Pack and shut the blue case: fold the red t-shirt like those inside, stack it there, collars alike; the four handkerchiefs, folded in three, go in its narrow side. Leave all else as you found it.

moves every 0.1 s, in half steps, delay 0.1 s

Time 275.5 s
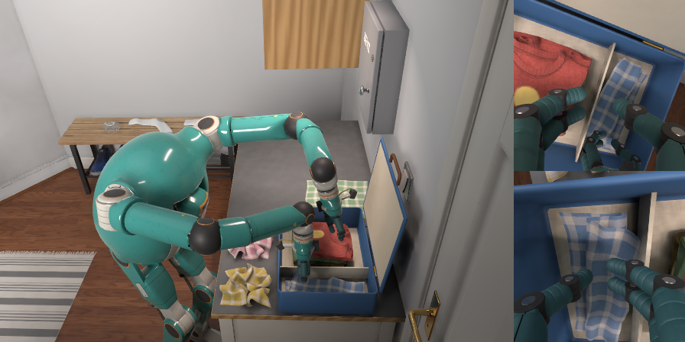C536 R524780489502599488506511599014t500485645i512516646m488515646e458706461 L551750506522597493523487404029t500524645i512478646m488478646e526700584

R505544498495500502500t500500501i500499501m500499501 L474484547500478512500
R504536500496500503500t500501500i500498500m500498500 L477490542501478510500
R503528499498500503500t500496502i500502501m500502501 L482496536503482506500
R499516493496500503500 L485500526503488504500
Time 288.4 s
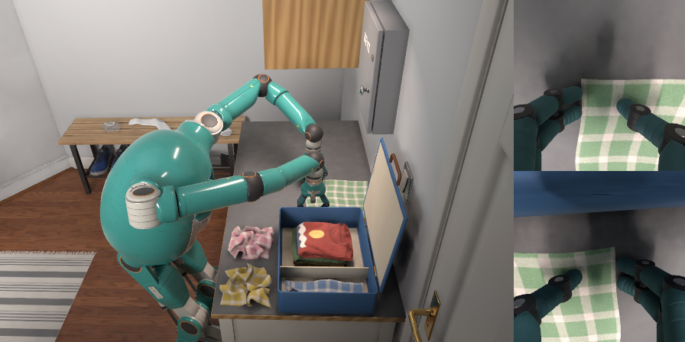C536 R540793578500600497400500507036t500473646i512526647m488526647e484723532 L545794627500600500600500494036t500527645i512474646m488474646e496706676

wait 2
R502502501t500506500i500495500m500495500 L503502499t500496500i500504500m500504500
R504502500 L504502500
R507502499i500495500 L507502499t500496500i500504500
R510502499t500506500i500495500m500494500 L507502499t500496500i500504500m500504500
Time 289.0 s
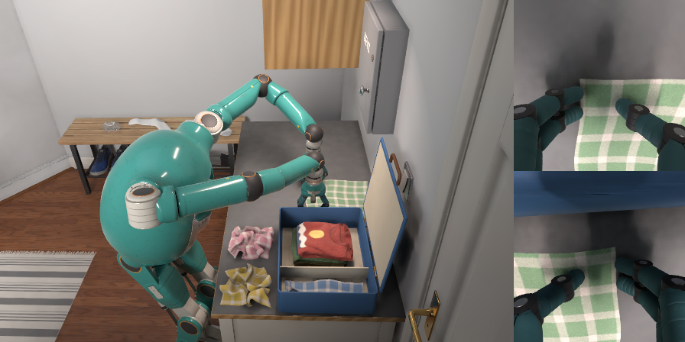C536 R541793578500600497400500506030t500477646i512523647m488525647e484723533 L546794627500600500600500494032t500525645i512477646m488476646e496706676

R510502499t500506500i500495500m500494500 L507502499t500496500i500504500m500504500
R509502500t500505500i500495500 L507502499t500496500i500504500
R509502500t500506500i500495500m500494500e480508537 L507502499t500496500i500504500m500504500
R507502499t500506500i500495500m500494500e472510546 L507502499t500496500i500504500m500504500
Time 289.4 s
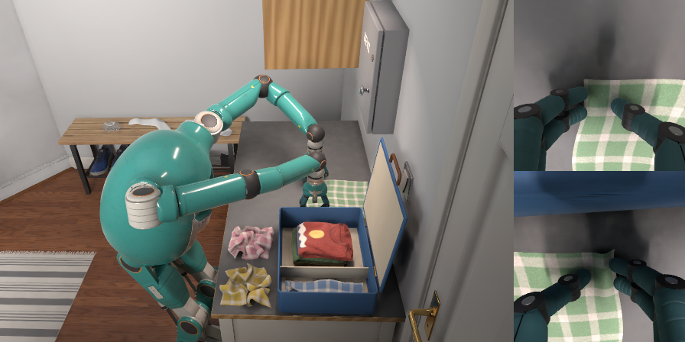C536 R542793578499600497400500506019t500483646i512518647m488522647e482724537 L547794627500600500600500494023t500520645i512481646m488480646e497706675

Rt500506500i500495500m500493499e480508532 L507502499t500496500i500504500m500504500
Rt500506500i500495500m500493499 L507502499t500496500i500504500m500504500
R504502497t500506500i500495500m500493499 Lt500496500i500504500m500504500
Rt500506500i500495500 Lt500496500i500504500m500504500
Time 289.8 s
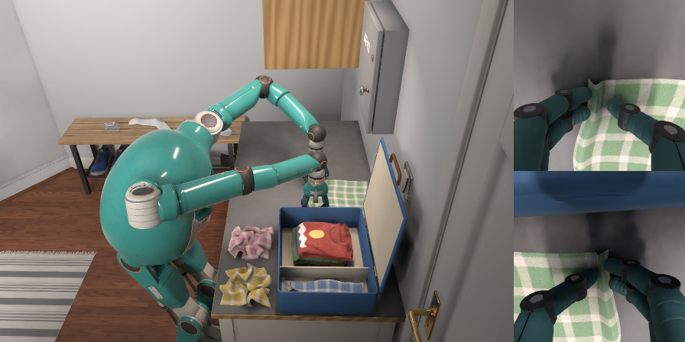C536 R543793578499600497400500506007t500490646i512512647m488517647e478725543 L548794627500600500600500494015t500516645i512485646m488483646e498707674

Rt500506500i500495500m500495500 Lt500496500i500504500m500505500
Rt500506499i500495500m500496500 Lt500496500i500504500
Rt500505499i500494499m500495500 Lt500496500i500504500m500504500
Rt500503499i500493499m500494500 Lt500496500i500504500m500505500
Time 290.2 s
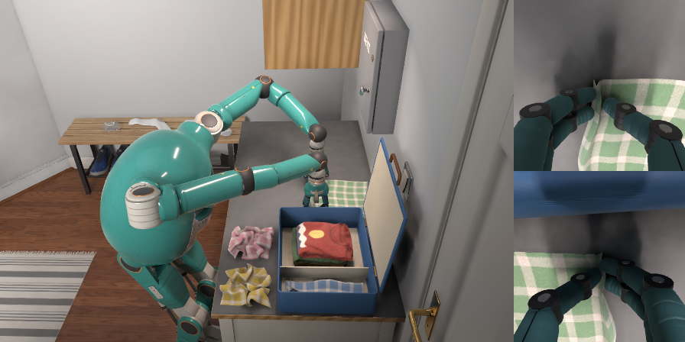C536 R543793577500600497400500507000t500494647i512509648m488512647e478725544 L549794627500600500600500494007t500512645i512489646m488488646e498707674

Ri500497499m500493500 Lt500495500i500504500
Rm500492499 Lt500495500i500505500m500505500
Rm500491498 Lt500494500i500505500m500505500
Rm500491498 Lt500493499i500506500m500505500
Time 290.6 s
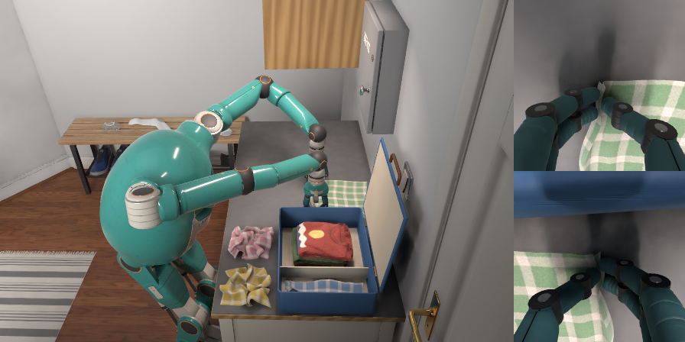C536 R543793577500600497400500506000t500493647i512508648m488510648e478725544 L549794627501600500600499494001t500510646i512493647m488492647e498707674

Rt500514493i500489495m500489495 Lt500497499i500507499m500507499
Rt500526485i500480490m500480490 Lt500492497i500506498m500505498
Rt500536475i500471484m500471483e506500490 L499506502t500479489i500516492m500515492
R500504500t500536474i500471483e513496477 L502506501t500467480i500524486m500524486
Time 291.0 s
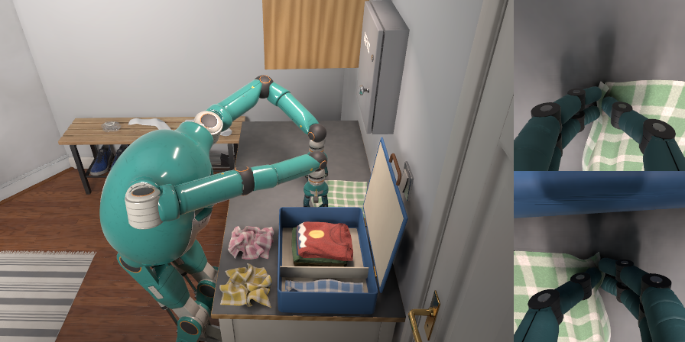C536 R543793577500600497400500506000t500495646i512507647m488507648e478725544 L549794627501600500600499494000t500510647i512494648m488494648e498707674

Rt500534475e514496476 L502506501t500463474i500528482m500528483
Ri500472484 L502504501t500464475m500527484
R498502499
hold
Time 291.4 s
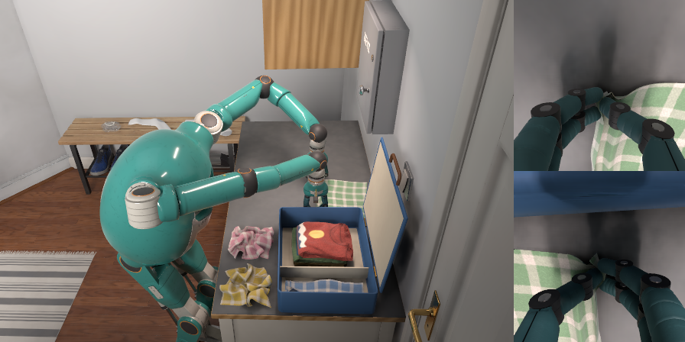C536 R543793578500600497400500506000t500495646i512506647m488506647e480725540 L549794626500600500600500494000t500507646i512496647m488496647e498707674

Rm500473484 Lt500466477i500527484
hold
Rt500533476i500473484 Lm500526485
R500496500502504501500t500529481i500476487m500477487 L499496502500506500500t500471482i500523487m500522488
R496490503503510499500t500526484i500479489m500480489 L494486499500512500500t500474485i500520489m500519490
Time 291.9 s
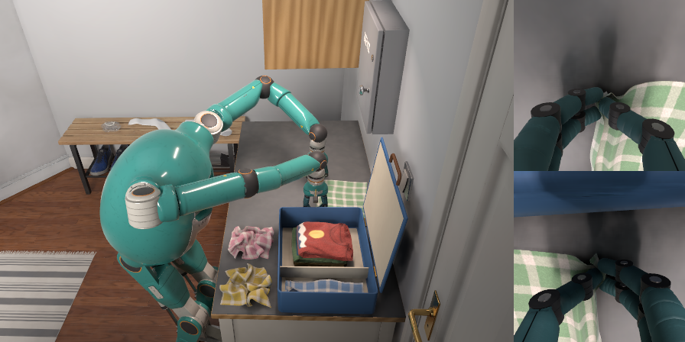C536 R543793578500600497400500507000t500495646i512506647m488506647e481724539 L549794626500600500600500493000t500507646i512496647m488496647e498707674

R495480502504510500500t500523486i500481491m500482491 L491478495500510500500t500477487i500518491m500517491
R495476502504504500500t500522488i500483492m500483492 L490474494t500478489i500516492m500516492
R494458503504500497500t500521488i500484492m500484492 L491460495501500498500t500480490m500515493
R494438503501500494500t500520489i500484493m500485493 L495438497498500495500i500515492m500514493
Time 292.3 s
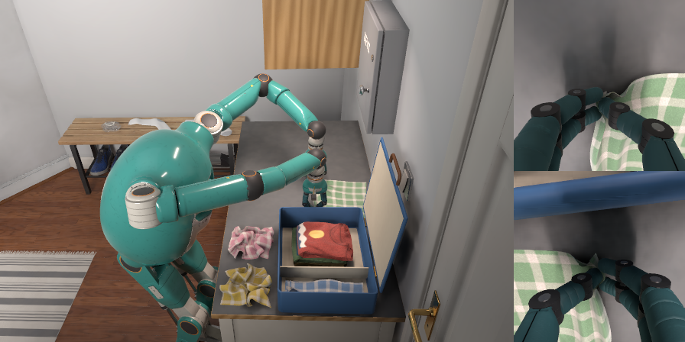C536 R542789578500600499401500511000t500495646i512507647m488506647e485721532 L547789626500600500599500488000t500507646i512495647m488496647e497705675

R494424499499500493500t500519490i500485493 L494426499498500492500t500481490
R492424498499500493500m500486493 L494424499500500491500t500482491i500514493m500513494
R494422499500502491500 L494424499500500491500
R494422499499502490500t500518490e501444478 L496422500498502492500
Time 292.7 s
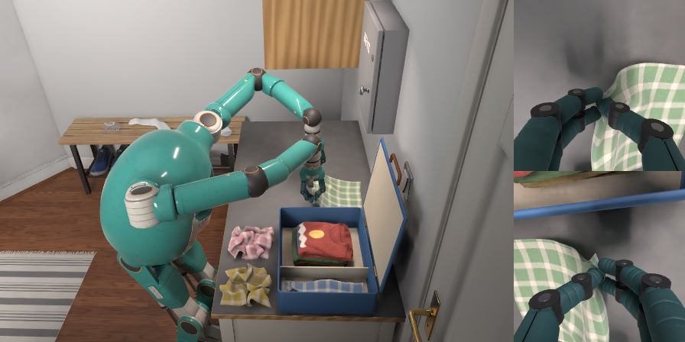C536 R540773578507600499401507512000t500495646i512507647m488507647e488711523 L546773625507600500599493488000t500507646i512495647m488495647e491700678

R493424501498502492500e494442485 L496424500498502492500
R493424501498500492500i500486494e494448490 L494424499500502491500
R493424501499500493500 L494424499500500491500t500483491
R494424499500500491500t500518491 L496424500498500492500
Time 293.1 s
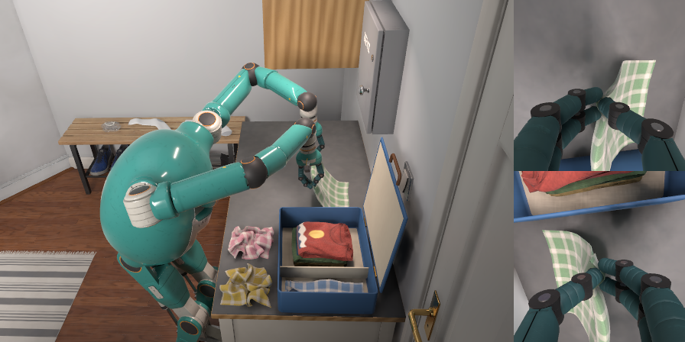C536 R539756578514599498402514512000t500495646i512507647m488507647e487700520 L545756625514599499598486487000t500507646i512495647m488495647e486695680

R496446500 L497448501498500495500
R500476500499502497500m500486494 L497478501i500513494
hold
hold
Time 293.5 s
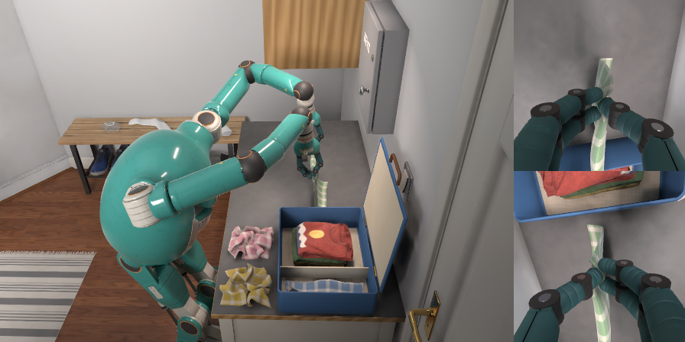C536 R539747578517598498402517513000t500495646i512507647m488507647e486693518 L545747625517599498598483487000t500507646i512495647m488495647e483693681

hold
hold
hold
hold
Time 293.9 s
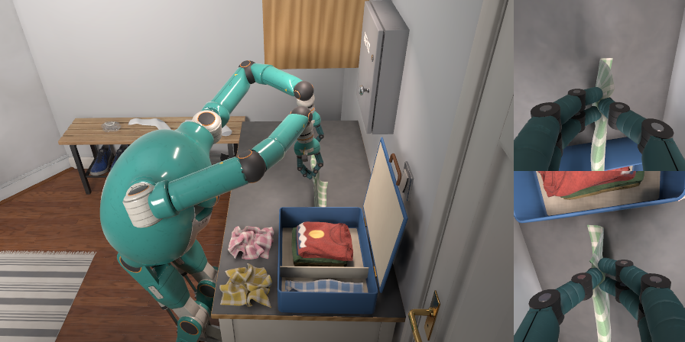C536 R539747578517598498402517513000t500495646i512507647m488507648e486693518 L545747625517599498598483487000t500507646i512495647m488495647e483693681

hold
hold
hold
hold
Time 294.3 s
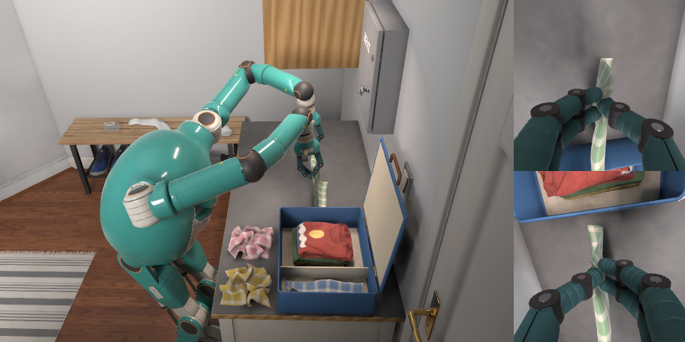C536 R539747578517598498402517513000t500495646i512507647m488507648e486693518 L545747625517599498598483487000t500507646i512495647m488495647e483693681

hold
hold
hold
hold
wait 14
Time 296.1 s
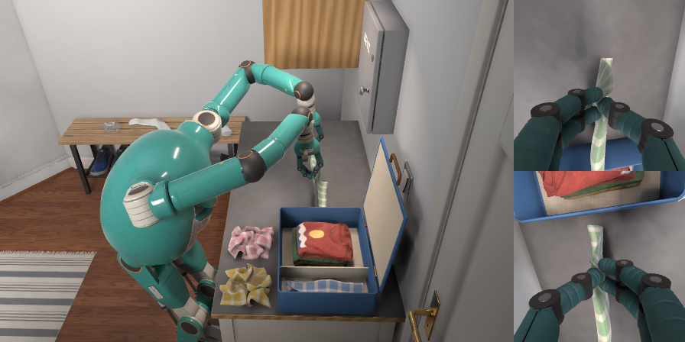C536 R539747578517598498402517513000t500495646i512507647m488507648e486693518 L545747625517599498598483487000t500507646i512495647m488495647e483693681

hold
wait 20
R491468491501504494500 L501466489501506494500
R483434481502508488500 L500434479505510487500
R477416476502510485500e488440459 L496420475504512484500
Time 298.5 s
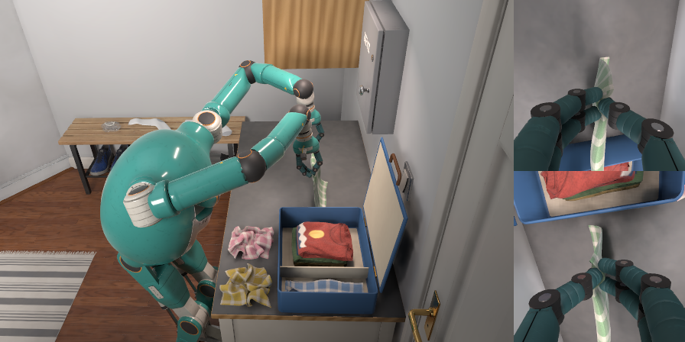C536 R538742577520598498403520515000t500495646i512507647m488507648e486692517 L545742624520598498597480484000t500507646i512495647m488495647e483693681

R476420477502512488500e483442465 L496420475504510484500e504492497
R478422481502512488500 L497422476503510486500e511486488
R481424480501512487500 L497424476505512487500
R479418479500512484500 L498420474504512484500
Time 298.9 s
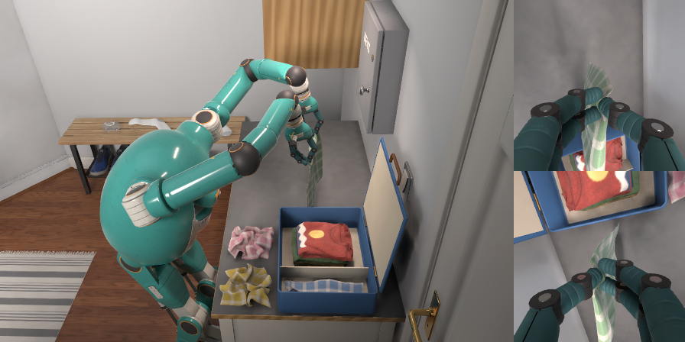C536 R533725573530595497408530524000t500495646i512507647m488507648e483680509 L545725618531595499592470476000t500507646i512495647m488495647e485690679

R479426477501512487500 L500426470503512486500
R477452462503518495500 L508452452505518491500
R478482444506524501500 L517482429509524496500
R480498436508528502500e488488439 L523498417511526497500
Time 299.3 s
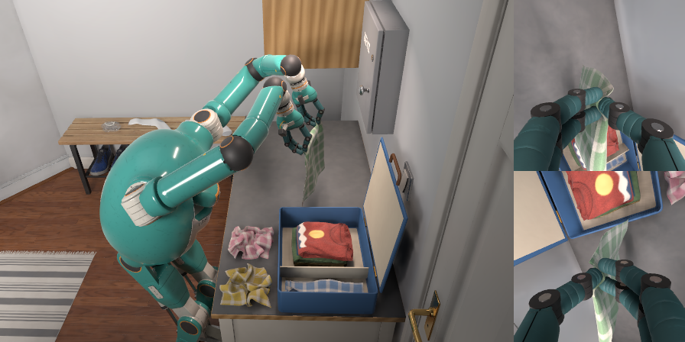C536 R528712566537593494414537535000t500495646i512507647m488507648e479671503 L545712609539592498586463464000t500507646i512495647m488495647e491688674

R479498436508528502500 L522498416509526496500
R477494439508528502500 L519496417510526494500e549490440
R477494439508528502500 L517494416510528494500
R480498441508528502500 L516496413508528493500
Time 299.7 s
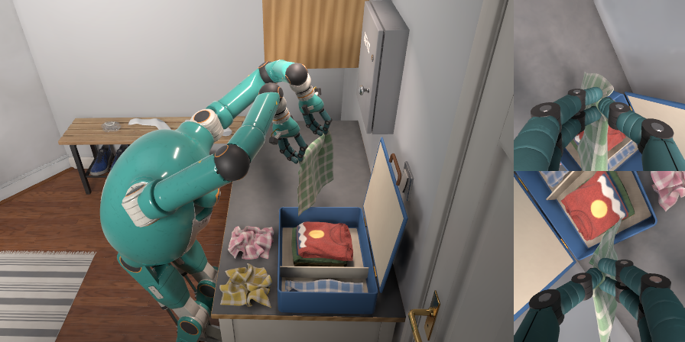C536 R524711552535593493423533554000t500495646i512507647m488507648e476669490 L550712591541591497576465445000t500507646i512495647m488495647e503687661

R482498442508528502500 L517498411507528495500
R481496444508528502500 L517498411507528495500
R481496444507528499500e475494447 L515496412508526493500
R482498446507528499500e474494451 L513496411508526490500
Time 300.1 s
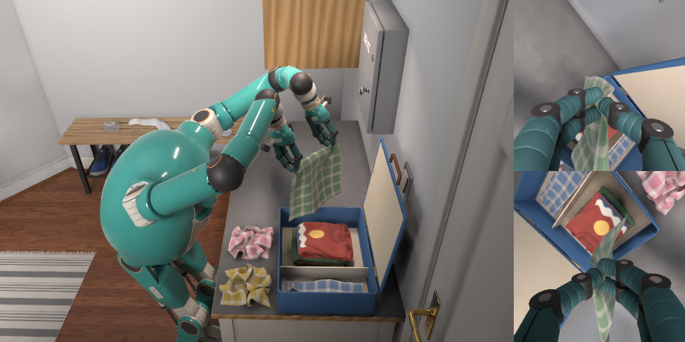C536 R519711539533594492436529571000t500495646i512507647m488507648e473669478 L553711572543590494561466428000t500507646i512495647m488495647e512685646

R484496447507528499500e475496454 L513496411507528492500
R484496446507528499500e475500454 L512496408507528492500
R486498447508526498500e472500455 L512496408505526491500
R491500447505524498500 L510500412500524491500
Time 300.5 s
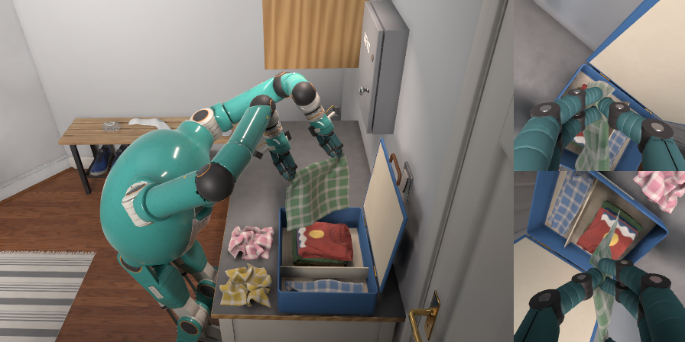C536 R516710528532594490452525584000t500495646i512507647m488507648e467668468 L556710552547588490544467416000t500507646i512495647m488495647e517684630

R495500447500520500500 L511502419498522492500
R499502449499520502500 L511504423498520492500
R500502450499520502500 L511504423498518492500
R499502449499518502500 L510502421496518491500
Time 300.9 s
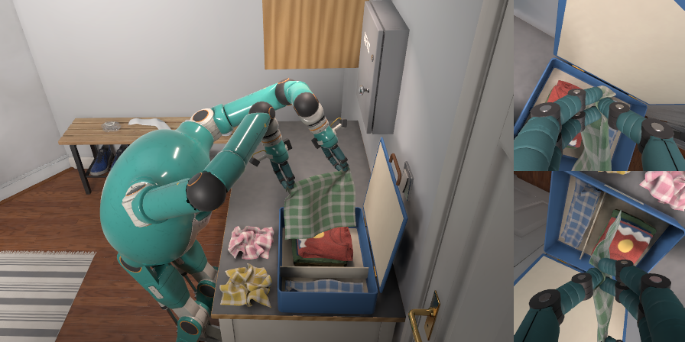C536 R515710517530594487466524591000t500495646i512507647m488507648e463669461 L558711534549585482528465411000t500507646i512495647m488495647e520685617

R499502449499518502500 L508502420495518493500
R500504450499518502500 L508502420495518493500
R501504448500520500500 L508502420495520493500t500483492
R501504448500520500500e479502477 L507504422495520493500
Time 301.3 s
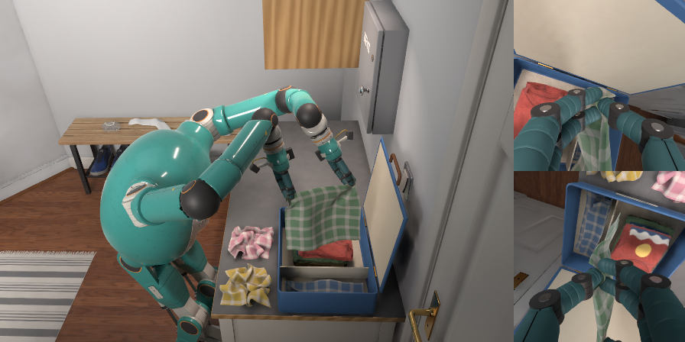C536 R514711505527595482478524595000t500495646i512507647m488507648e459670455 L560711517551582473514461409000t500507646i512495647m488495647e520686605

R501502448499518502500e479500479 L507504422495518493500
R502500451499518502500 L506502419495518493500
R503502449499518502500 L506502419494520494500i500514493m500513494
R504504447500520500500 L506504419494520494500
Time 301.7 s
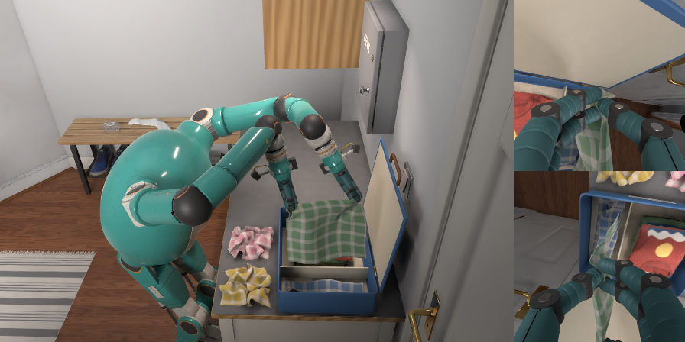C536 R515712494524595479492524597000t500495646i512507647m488507648e455671451 L561712499550579463499458409000t500507646i512495648m488495647e518687593

R503502449500520500500 L505504421494518494500
R503502449499518502500 L504502420494518494500
R506508453499516502500 L505506425494518494500
R505528466499512502500 L503526449497512496500
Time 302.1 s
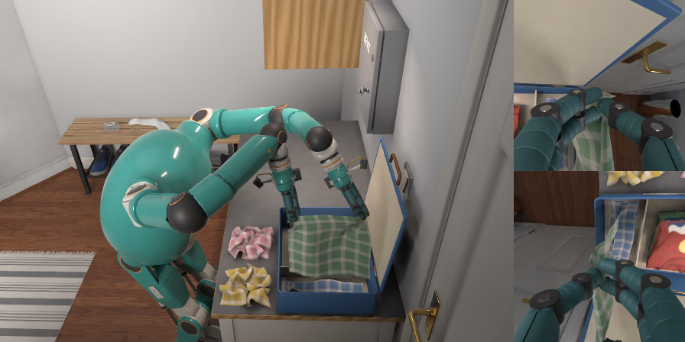C536 R515712483520595475505524597000t500495646i512507647m488507648e453673447 L562713482547575454485455412000t500507646i512495648m488495647e513690579

R503550483500506504500e499514490 L504548477500504500500
R502560492499502506500 L502560492502500501500
R503560495501500507500 L503562495503500502500
R501560494502500505500 L502560492
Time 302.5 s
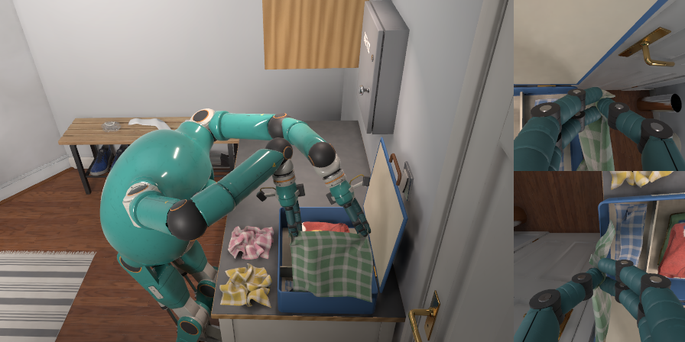C536 R516723479515595474508525597000t500495646i512507647m488507648e452676445 L562723477545576452482456412000t500507646i512495648m488495647e512695574

R501558494502500505500 L502558492503498504500
R501536494 L501536494
hold
R499500502
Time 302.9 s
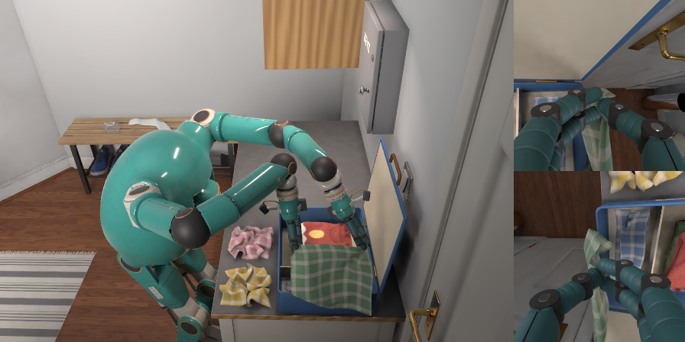C536 R516733478512596475508524597000t500495646i512507647m488507648e454681443 L563733475544577454483457411000t500507646i512495648m488495647e512700572

L499500502
hold
hold
hold
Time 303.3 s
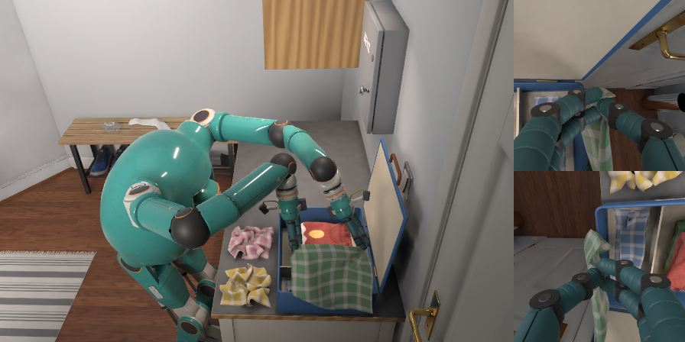C536 R516732478512596475508524597000t500495646i512507647m488507648e454681443 L563733475544577454483457411000t500507646i512495648m488495647e512700572

hold
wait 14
R500474509499500497500 L500474509
R500450516 L502450517499500497500
R501438523500500496500 L501436523497502496500
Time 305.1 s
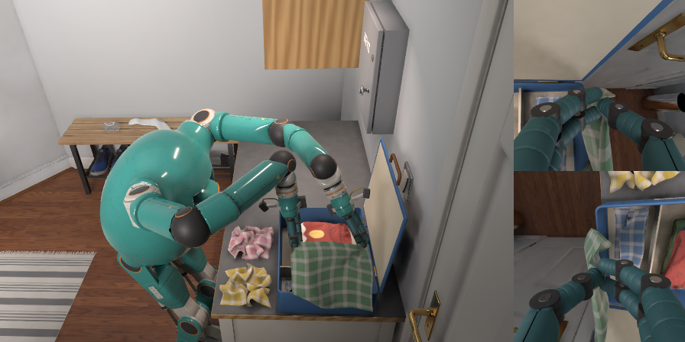C536 R516729479513596475508524597000t500495646i512507647m488507648e454680443 L563729476544577454483457411000t500507646i512495648m488495647e513699573

R499442522500500496500e499470518 L499444522497502498500
R499450518500498496500 L501450519498500499500
R501458514500498496500 L500458516501498498500
R500464516502500497500 L501464514504498497500
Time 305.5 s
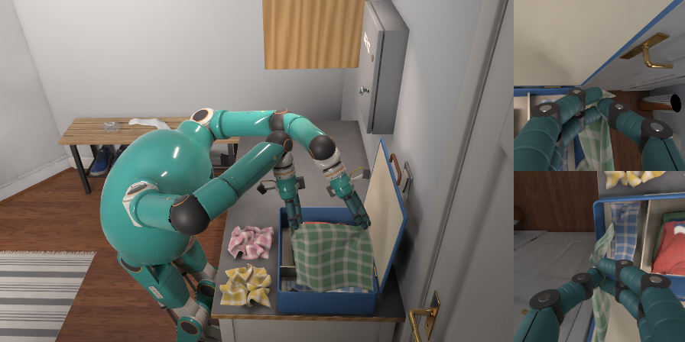C536 R516717484517595475508524597000t500495646i512507647m488507648e454675447 L563718481545575453482456412000t500507646i512495648m488495647e513693577

R500466516503500495500 L501466514
R500490509 L501490510
R501516503 L500516504
R501532498499500502500 L502532497
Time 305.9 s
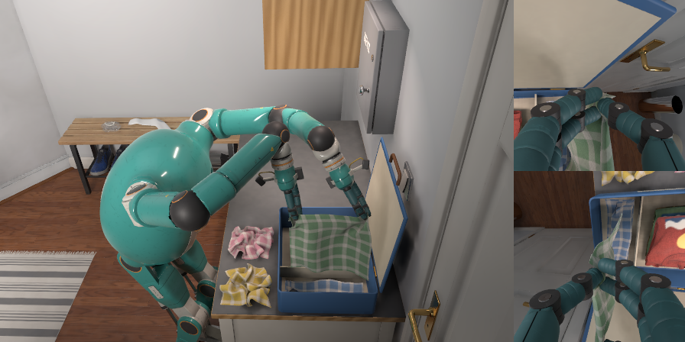C536 R516713486519595477508522597000t500495646i512507647m488507648e454673448 L563713483546576454482457412000t500507646i512495648m488495647e513690579

R500532496500500504500 L501534494502500501500
R500534496502500505500 L498536495
R500534496 L500534496502500501500
R500534496500502504500 L502534497
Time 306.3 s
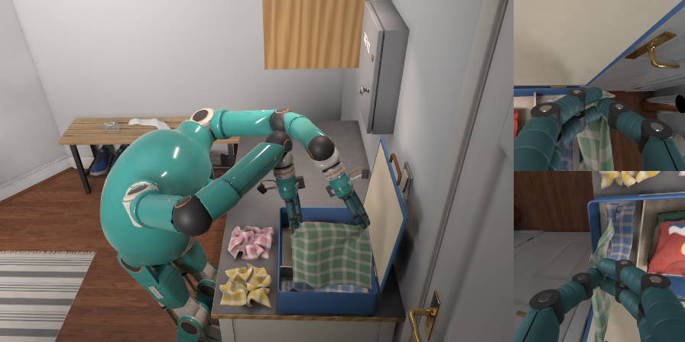C536 R517720485517596477508522597000t500495646i512507647m488507648e455676447 L563721482546576454482458411000t500507646i512495648m488495647e514693579

R499534493500502504500e505510498 L501534494502500501500
R500528491500500504500e499504497 L500530491
R501522487499500502500 L499522486499500502500
R499518486 L500518484
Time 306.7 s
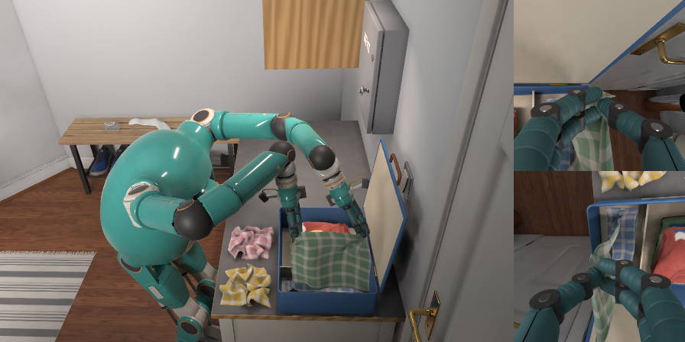C536 R517727484513596476508523597000t500495646i512507647m488507648e456678446 L563727481545577455483458411000t500507646i512495648m488495647e515697578

R497520485499500502500 L500520484499500502500
R500520484 L499520486499500502500
R500518484499500502500 L501518487
R500510491 L500512491
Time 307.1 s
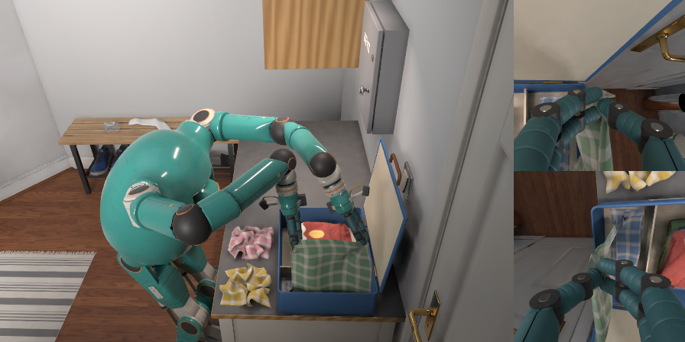C536 R517731480513596476507523597000t500495646i512507647m488507648e455680444 L563731478544577454483457411000t500507646i512495648m488495647e514699575

R499504497
hold
hold
hold
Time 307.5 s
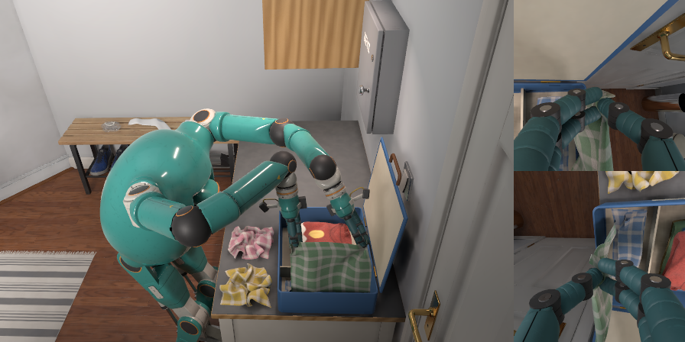C536 R516732480512596475507524597000t500495646i512507647m488507648e455680444 L563732477544577454483457411000t500507646i512495648m488495647e513700574

hold
hold
hold
hold
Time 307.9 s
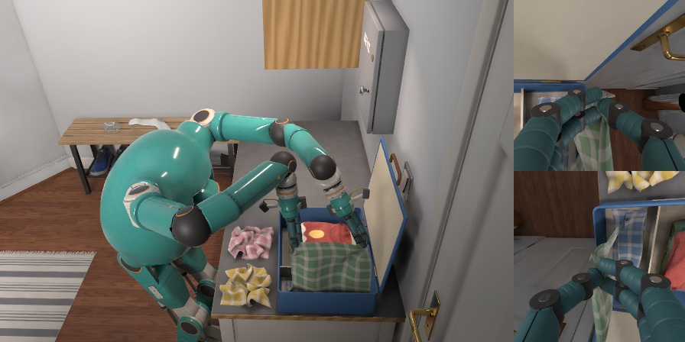C536 R516732480512596475507524597000t500495646i512507647m488507648e455680444 L563732477544577454483457411000t500507646i512495648m488495647e513700574

hold
hold
hold
hold
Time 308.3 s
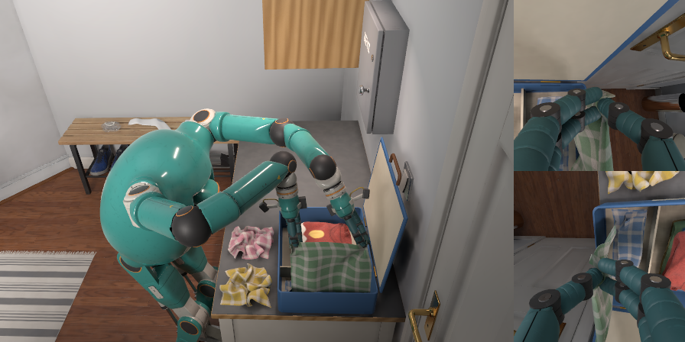C536 R516732480512596475507524597000t500495646i512507647m488507648e455680444 L563732477544577454483457411000t500507646i512495648m488495647e513700574

hold
hold
hold
hold
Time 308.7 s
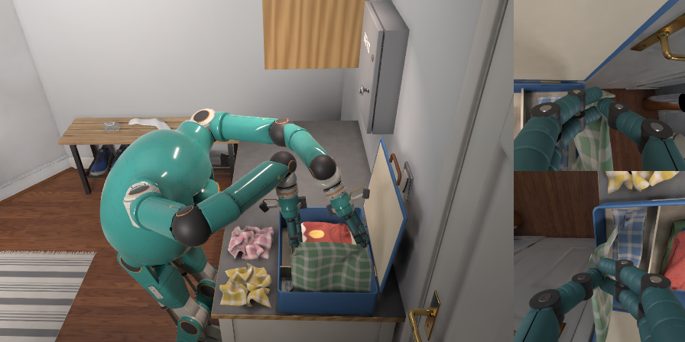C536 R516732480512596475507524597000t500495646i512507647m488507648e455680444 L563732477544577454483457411000t500507646i512495648m488495647e513700574

hold
hold
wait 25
R499504502 L499510502
R500508504502500501500 L500518504503500499500
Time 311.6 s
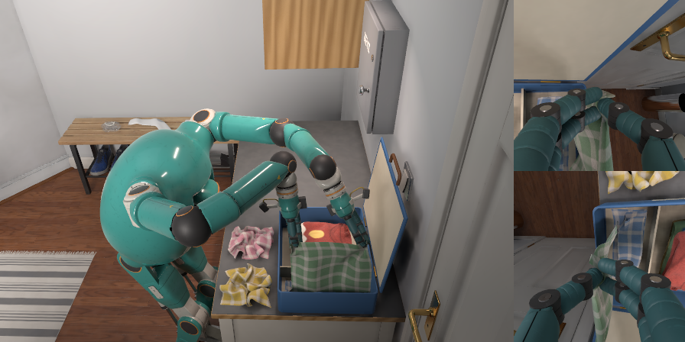C536 R516732480512596475507524597000t500495646i512507647m488507648e455680444 L563732477544577454483457411000t500507646i512495648m488495647e513700574

R499512506503500499500 L502524505504500500500
R499510506503500499500 L502524505504500500500
R499510506503500499500 L502524505504498500500
R501512507504500500500 L502522505504498500500
